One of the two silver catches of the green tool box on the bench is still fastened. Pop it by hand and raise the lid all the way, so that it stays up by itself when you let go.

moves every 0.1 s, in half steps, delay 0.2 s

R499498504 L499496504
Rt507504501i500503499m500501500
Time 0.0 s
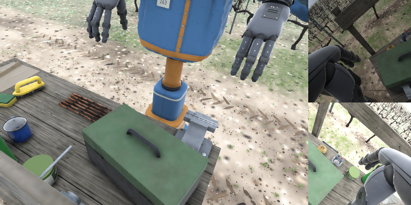C540 R473557398500600500452500412096t517487622i529606624m506607625r482607621e422521467 L561555358500600500548500588096t517513622i529394623m506393625r482393621e642537401

Rt537526501i501512494m500509498r500504499
Rt558556488i503527483m500525493r499513495
Rt550581468i504531476m500533487r497527485
Rt511587454i503524481m500529484r497530480
Rt483564463m500521484
Rt481530482m500509491
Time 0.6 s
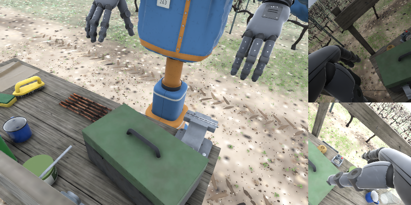C540 R473557398500600500452500412064t582554603i532633607m506637615r480627612e422521467 L561555358500600500548500588096t517513622i529394623m506393625r482393621e642537401

Rt491508497i500503496m500501499r500503497
Rt495496507i499493506m500469519r501489509
Rt490489514i498485513m500416513r505446521
Rt480484516i498480515m500397471r509405497
Rt475485511i498483510m500428442r507414454
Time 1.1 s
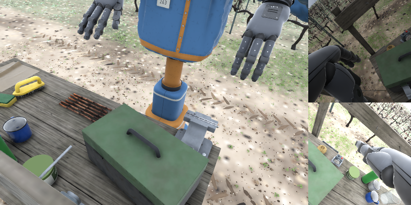C540 R473557398500600500452500412020t564596581i532635606m506631618r479634606e422521467 L561555358500600500548500588096t517513622i529394623m506393625r482393621e642537401

Rt482491505i499490505r503453441
Rt490491500i499494502
Rt495491497i500498501m500500494
Rt497491493i500500499m500500497r500500496
R503506506t498492496i500502499 L493508507496502503500
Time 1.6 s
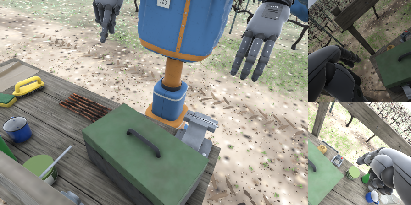C540 R473557398500600500452500412000t538587601i529610622m506540567r487537562e422521467 L561555358500600500548500588096t517513622i529394623m506393625r482393621e642537401

R512522508498498500500i500501499 L484524511493504505500
R520540511i500501499 L475544517489506508500
R529554513498496500500t499500500i500503498 L465562523486508511500
R535564516496496501500i500504498 L458574528484510513500
R540570519496496501500i500504498 L453580533482512513500
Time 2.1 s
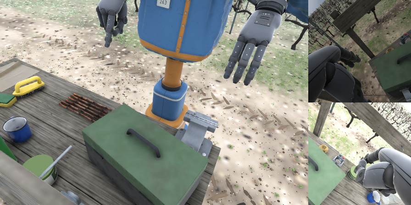C540 R476564399500600500453499412000t536577595i529607623m506540564r487537560e423525466 L556563360495600494551508586096t517513622i529394623m506393625r482393621e645540404

R542572521498494500500 L452582535480512516500
R544572520498494502500 L452582535480512516500
R544572520496496503500 L452582535480512516500
R542572521496496501500 L452584535480512516500
R540572519496494501500 L451584531480512516500
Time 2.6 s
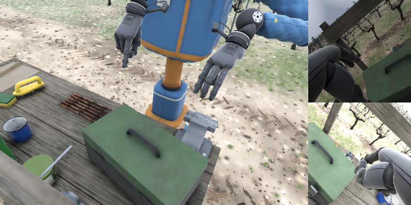C540 R488584403498600497458497409000t535577595i529607623m506540564r487537560e429537462 L543586368480596478557529576096t517513622i529394623m506393625r482393621e644555411

R538574518496494501500e528552497 L450584529479512516500
R535576514e528554499 L451586523479510516500
R531580513498496500500 L452586517479510516500
R522576510496494501500 L454580506480512516500e456572559
R516570507496496501500 L459574497482510513500e449564556
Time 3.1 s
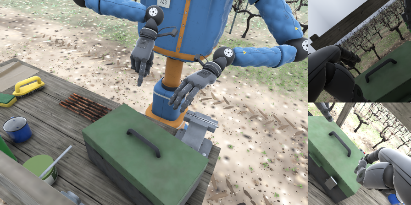C540 R499606407498600494462494408000t535577595i529607623m506540564r487537560e437550461 L529610374463586464559552562096t517513622i529394623m506393625r482393621e636578426

R507558505498496500500 L466560492486508511500e447558554
R500544502 L476546490489506508500
R498526500498498500500 L486526492493504505500
hold
hold
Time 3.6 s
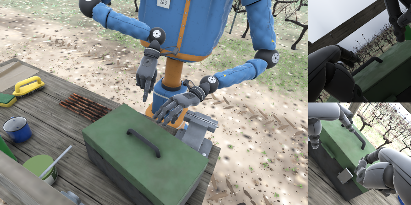C540 R501623408497600492465492407000t535577595i529607623m506540564r487537560e440557462 L519628372451576457557565550096t517513622i529394623m506393625r482393621e624592440

hold
hold
hold
R499496504 L499494504
R499494504
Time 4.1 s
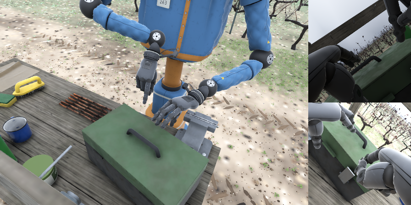C540 R501623407497600492466491406000t535577595i529607623m506540564r487537560e440557462 L519628372450575457557566549096t517513622i529394623m506393625r482393621e624592440

R499496504
hold
hold
R498508498 L495510497
R497518494 L490524490
R495524495e507498495 L485532486
